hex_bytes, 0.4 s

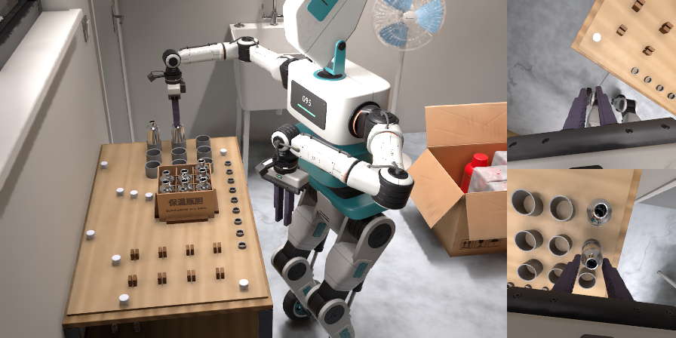R -310 1001 2049, 1 100 0, -13 0 99, 46. L 84 938 1291, 0 100 0, -75 0 67, 20. Base. Camera 1145, 0 51 86, 100 0 0

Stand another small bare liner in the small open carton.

7FD802806800800800D01800800800800800800D87800800800
